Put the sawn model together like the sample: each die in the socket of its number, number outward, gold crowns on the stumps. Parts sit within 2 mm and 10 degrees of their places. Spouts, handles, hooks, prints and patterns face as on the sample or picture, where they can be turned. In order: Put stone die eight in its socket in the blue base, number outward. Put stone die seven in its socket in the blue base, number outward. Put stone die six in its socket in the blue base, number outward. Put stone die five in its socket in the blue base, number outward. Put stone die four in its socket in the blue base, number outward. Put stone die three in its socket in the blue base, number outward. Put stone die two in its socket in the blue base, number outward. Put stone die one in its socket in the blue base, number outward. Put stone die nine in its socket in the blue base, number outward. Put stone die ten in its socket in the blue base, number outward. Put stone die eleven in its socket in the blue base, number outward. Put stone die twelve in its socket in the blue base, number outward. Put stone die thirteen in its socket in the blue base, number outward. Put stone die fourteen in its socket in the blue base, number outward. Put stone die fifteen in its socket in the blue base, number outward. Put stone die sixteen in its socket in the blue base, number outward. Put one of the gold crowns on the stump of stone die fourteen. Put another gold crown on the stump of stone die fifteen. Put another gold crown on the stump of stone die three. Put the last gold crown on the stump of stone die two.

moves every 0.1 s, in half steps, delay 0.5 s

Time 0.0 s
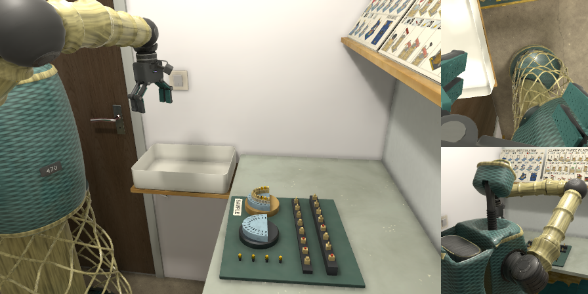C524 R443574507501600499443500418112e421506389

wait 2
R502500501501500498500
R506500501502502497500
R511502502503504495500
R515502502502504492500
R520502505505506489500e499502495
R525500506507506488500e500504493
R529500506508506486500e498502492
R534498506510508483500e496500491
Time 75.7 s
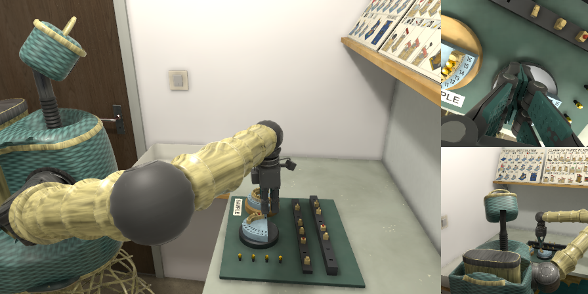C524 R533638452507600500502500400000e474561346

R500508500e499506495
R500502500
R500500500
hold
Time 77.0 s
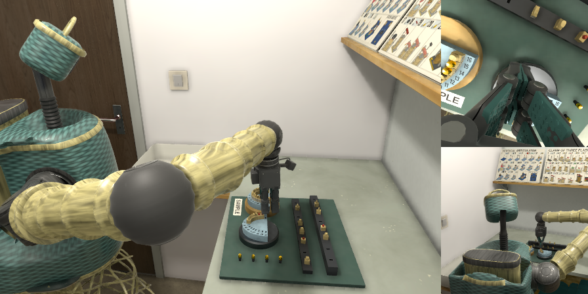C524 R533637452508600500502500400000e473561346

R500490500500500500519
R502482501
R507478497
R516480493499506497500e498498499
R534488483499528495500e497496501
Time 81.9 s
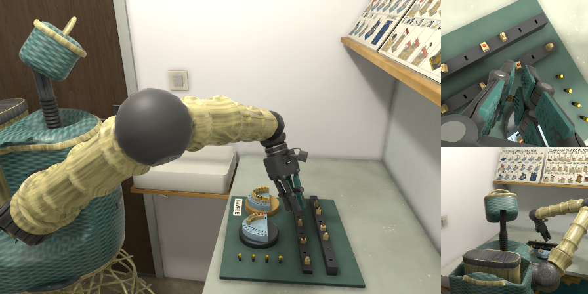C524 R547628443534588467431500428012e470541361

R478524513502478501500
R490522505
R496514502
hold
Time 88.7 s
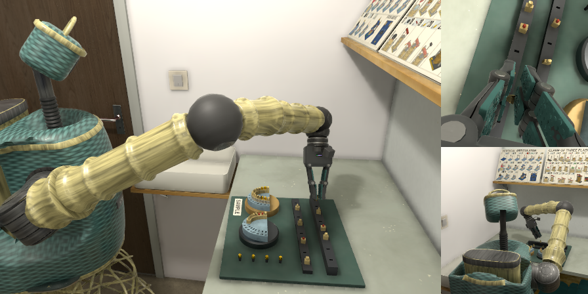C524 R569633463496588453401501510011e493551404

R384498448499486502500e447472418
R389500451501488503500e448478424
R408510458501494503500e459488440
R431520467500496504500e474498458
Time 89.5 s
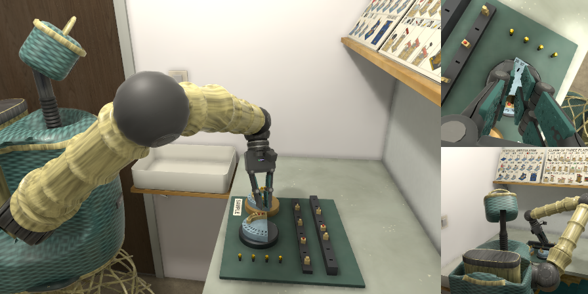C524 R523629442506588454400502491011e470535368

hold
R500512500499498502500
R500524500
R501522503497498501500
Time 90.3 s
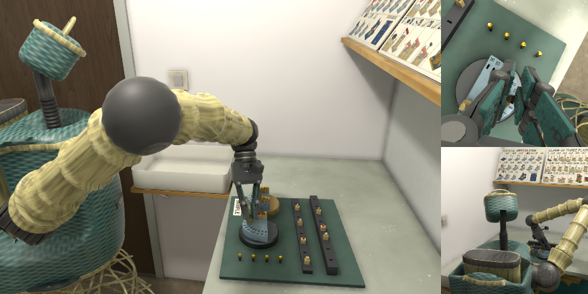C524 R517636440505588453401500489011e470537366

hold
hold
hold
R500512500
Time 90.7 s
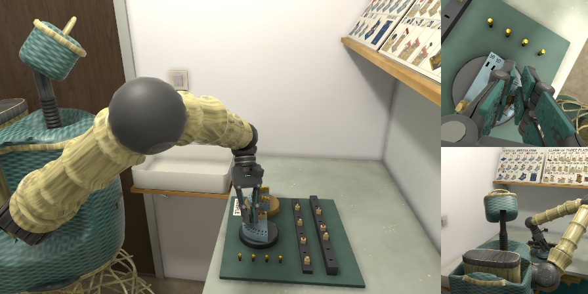C524 R517638440505588452401500489011e471537368

R500520500
R500518500
R500510500
R500506500
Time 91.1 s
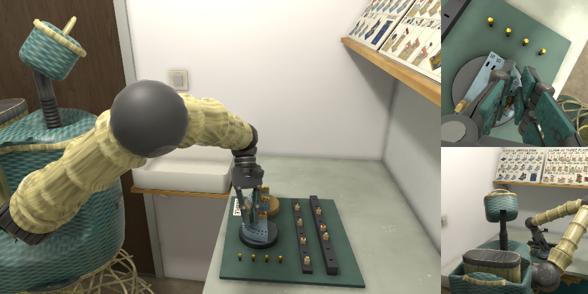C524 R517638440505588452401500489011e471538367

R500502500
hold
hold
R500502500500500500510
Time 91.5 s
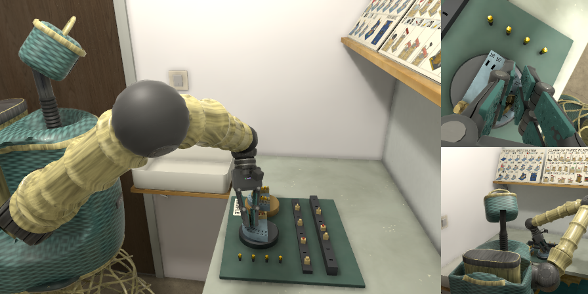C524 R517640440506588452401500489011e472538368

R500502500500500500507
hold
hold
R500494500
R500484500
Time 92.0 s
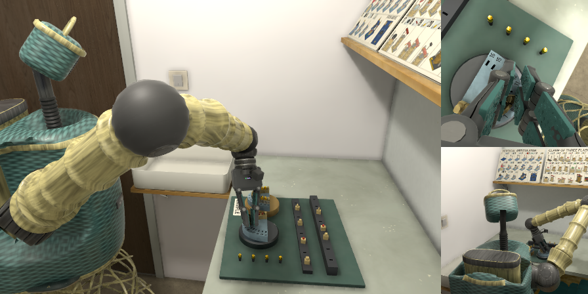C524 R517640440505588452401500489012e472538368

R502472501e492496493
R505462503500498500500
R525464508500482500500
R555470517500458500500e502500501
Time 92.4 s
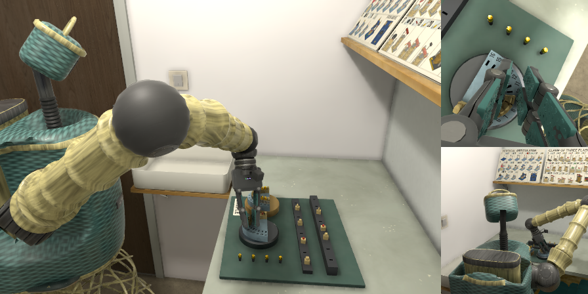C524 R517640440505588452401500489019e472538368

R573482523502440501500e509514494
R574496521502428501500e506520483
R566500522500418500500e502524471
R559500522501416498500e497530458
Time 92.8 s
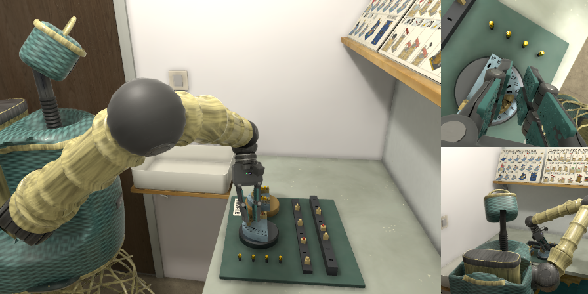C524 R519634440506588452401500487019e470536367

R554500523503416499500e493534449
R552500522503414499500e493538446
R549502523501412498500e492542444
R547502524501412498500e494548445
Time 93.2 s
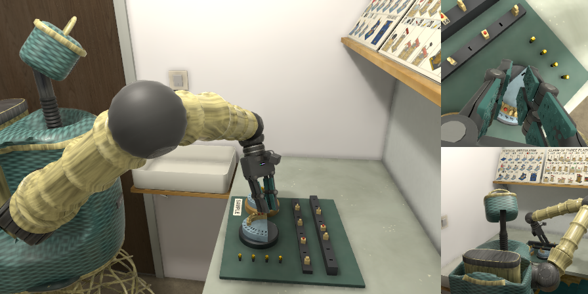C524 R533630445526588460418499443019e471540364

R544500524503416499500e496552446
R542500523503418499500e500556453
R540500522503420499500e504556463
R539502521502424501500e509556470
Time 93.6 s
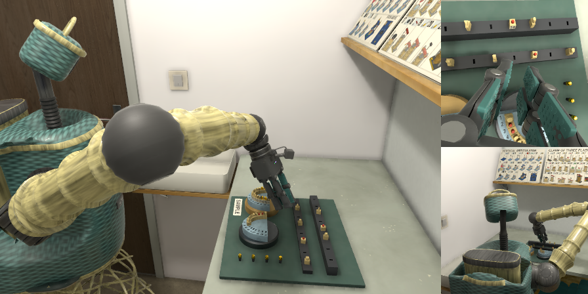C524 R545630449544588483466499406019e470547353

R537500520502428501500e517558480
R537500520503430499500e522560487
R540500519503430499500e529560499
R544506520501432498500e537562513
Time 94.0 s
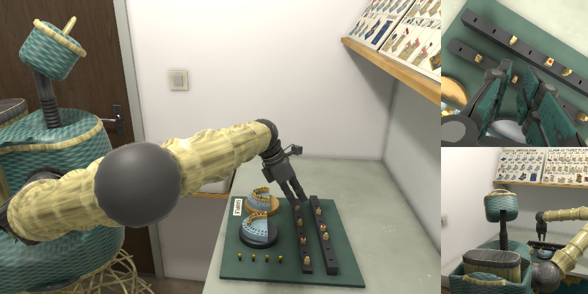C524 R555630454545588511527499404019e470558344

R551516524501432498500e546564528
R546532521501446498500e546560533
R532548513501466498500
R515552507501484498500
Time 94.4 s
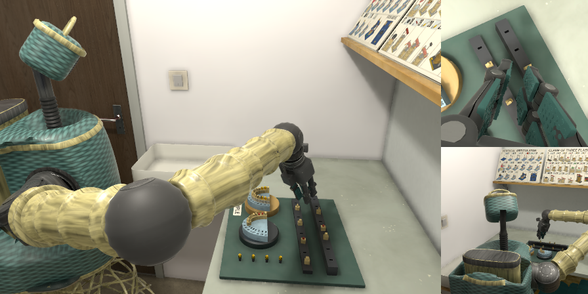C524 R563630458533589533572499431019e475570342

R503540502
R499522502
R499508502500500500500
hold
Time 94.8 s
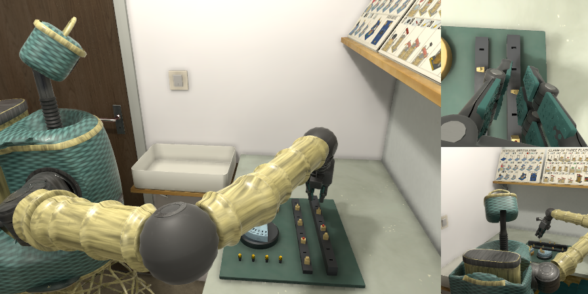C524 R573636462515589544595499468019e484583348

R500500500
hold
R500500500500500500481
R499502502
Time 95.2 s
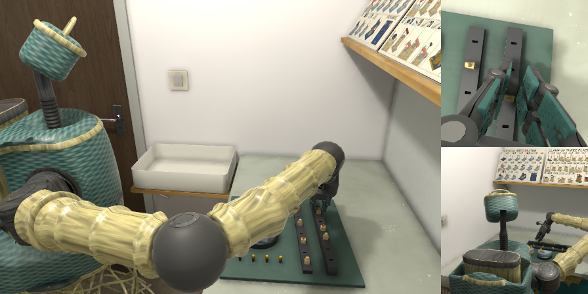C524 R574643463514588545596499472019e485585348

hold
hold
hold
hold
R500492500
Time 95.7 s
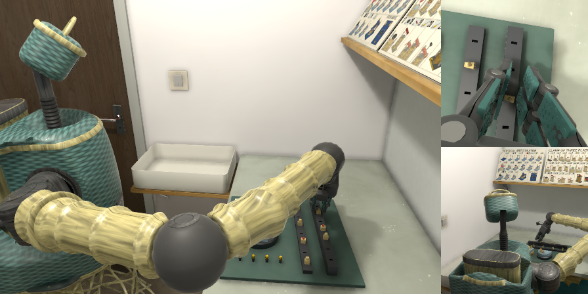C524 R574643463514588545596499472015e485585348

R500480500
R497464501500504500500e497488501
R492452498500510500500e490480494
R476446490498528499500e472456481
R459448482498550499500e455434470
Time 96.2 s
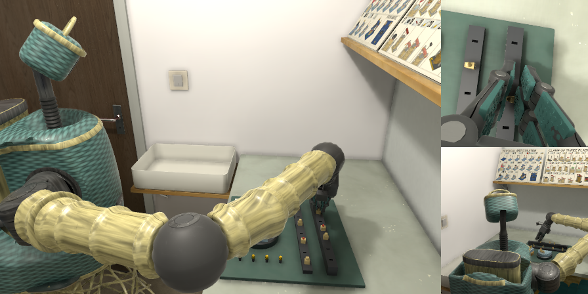C524 R574643463514588545596499472012e485585348

R450462479500562500500e450430470
R448480478499568502500e454430479
R453494476499570502500e460434489
R457498478499570502500e468438502
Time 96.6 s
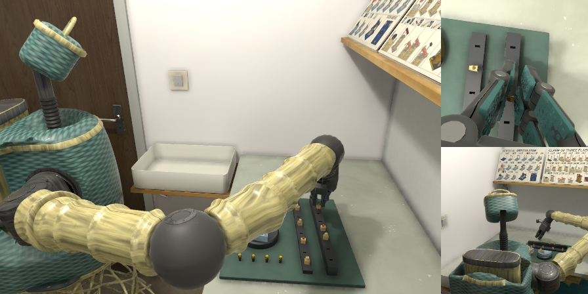C524 R573635462517588544594499466012e481580346

R459498480499570502500e477442512
R457500478499574502500e482442522
R455500477499576502500e488444530
R452500475499580502500e493444538
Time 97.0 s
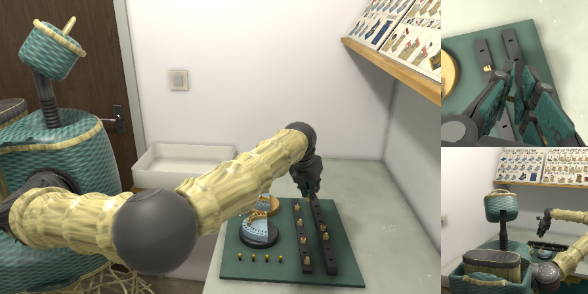C524 R562628457535588532569499427012e471565341

R450500474499582502500e496446545
R447500475499584502500e499450548
R445498476499582502500e500454549
R439498473497582501500e501458548
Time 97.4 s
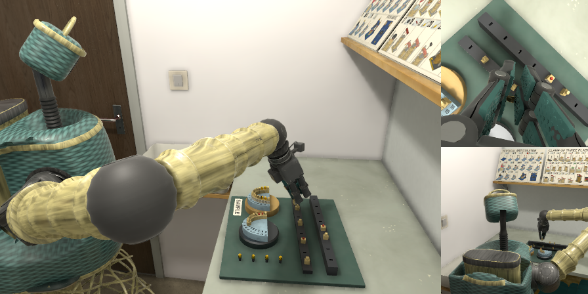C524 R553628453546588511522500403012e467553345

R434500474497580501500e500464542
R431500475499574502500e495468532
R431504475499562502500e493476519
R437512480499546502500e495486509
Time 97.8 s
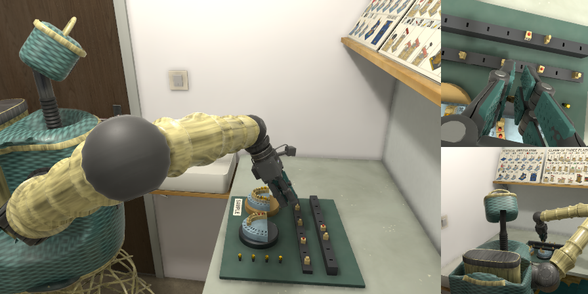C524 R542628447544588483463501407012e466542354

R450520486501530503500e498496503
R472524492500514504500e504504500
R488522497e508508502
R497512501500502500500e506506501
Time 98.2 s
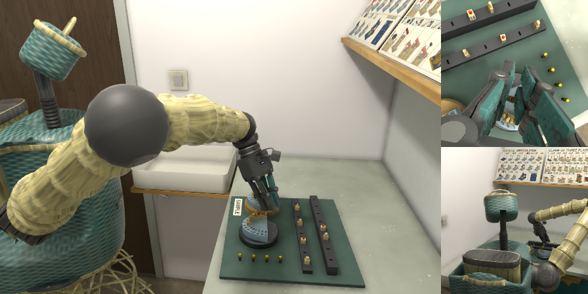C524 R528628441530588463420502441012e464535360

hold
R499498502500500500500
hold
R502504501
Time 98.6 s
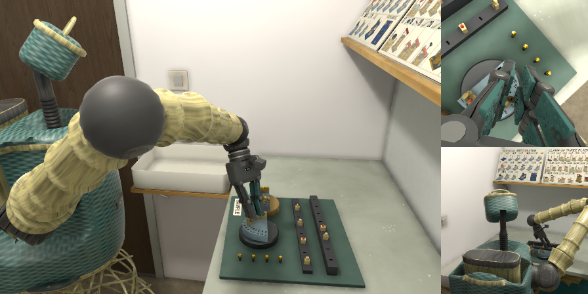C524 R519632438521588458410501456012e465535360

R502516501503498502500
R500522500
R500518500502498501500
R499510502
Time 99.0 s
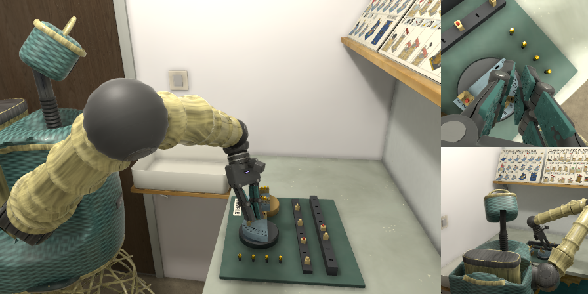C524 R519633438521588458410501457012e465536360

R499508502
R499508502
hold
hold
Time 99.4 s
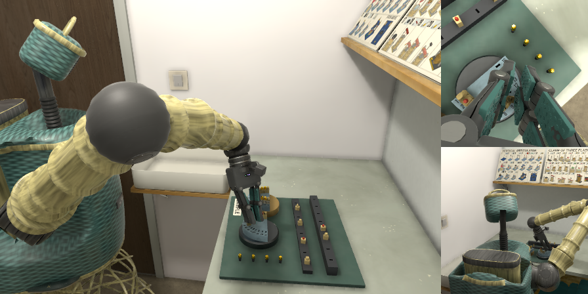C524 R519637438521589459410500456012e466537360

hold
R500510500
R500518500e510514499
R500516500e508512498
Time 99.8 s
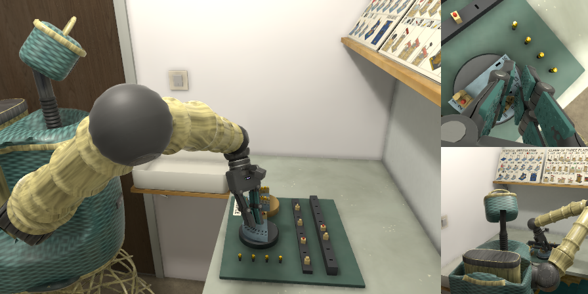C524 R519638438521589459411500455012e467537360

hold
R500506500
R500504500
R500502500
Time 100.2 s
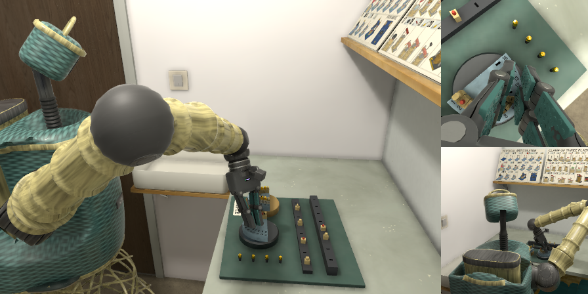C524 R519640438521589459410501455012e467538360

hold
hold
R500502500500500500510
R500502500500500500507
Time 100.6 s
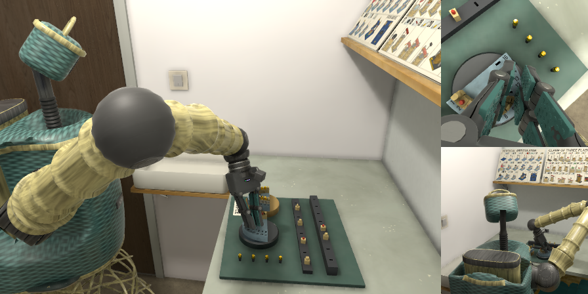C524 R519640438521589459410501455012e467539360

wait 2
R500494500
R500486500
R499476502
R502466504500498500500
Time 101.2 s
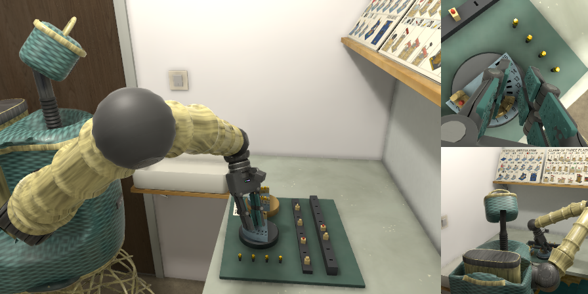C524 R519640438521589459410501455019e467539360

R518464513500486500500e494494499
R541468529500466500500e504504500
R557480542500446500500e512512500
R557492544500432500500e511520490
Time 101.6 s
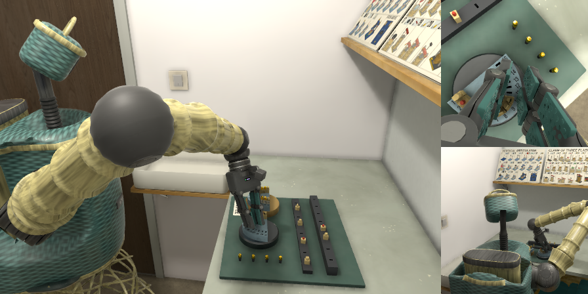C524 R519637438521589459411501455019e466537360

R552498541500424500500e506528478
R547500538500420500500e504532467
R544500539501420498500e502536462
R540502538503420499500e503542457
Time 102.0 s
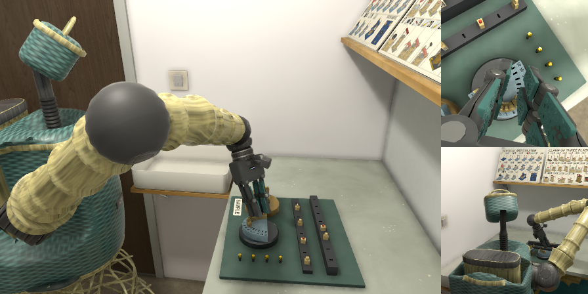C524 R527631444529589465423500436019e466537360

R538502537503418499500e501548456
R536500536501416498500e503550457
R535500535501418498500e507552462
R530500535503420499500e512554470
